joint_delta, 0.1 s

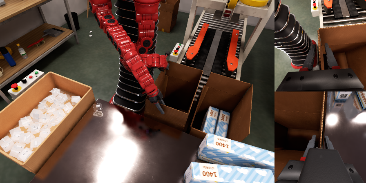R joints -53 30 0 -2 24 -19 -47, 477 463 862, -1 54 -84, 100 0 -1, 30. L joints 31 4 -31 37 -132 -38 -112, 108 343 868, -68 -2 -74, 0 100 -2, 30. Torso joints 647. Camera 1112 584 1731, -60 -28 -75, -43 90 0

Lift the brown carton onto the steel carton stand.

R500506502499499492506500 L499499505497495498502500
